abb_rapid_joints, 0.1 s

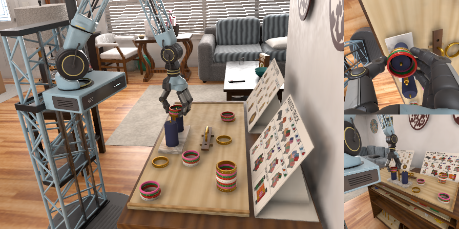R joints -46 28 -19 136 27 19 6, 449 214 139, 1 0 -100, 100 -5 1, 65, tips 0 -47 176, 30 29 178, 0 42 178, -30 32 177. Torso joints 574. Base. Camera 1045 -1046 723, -41 82 -40, 91 41 -7
MoveAbsJ [-45.9,27.7,-19.2,135.9,27.4,19.3,5.8], vmax, fine, tool0;
g_MoveTo 65.4;
Set_thumb [0.0,-46.7,175.6];
Set_index [30.3,29.2,178.0];
Set_middle [0.0,42.0,178.0];
Set_ring [-30.3,32.0,177.2];
Set_torso [574.3];
Set_base [0.0,0.0,0.0];

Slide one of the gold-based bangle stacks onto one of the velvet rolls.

MoveAbsJ [-43.3,29.8,-16.4,135.9,29.1,16.9,4.0], vmax, fine, tool0;
g_MoveTo 50.5;
Set_thumb [0.0,-31.8,173.5];
Set_index [30.3,18.5,175.4];
Set_middle [0.0,31.7,176.8];
Set_ring [-30.3,29.6,176.3];
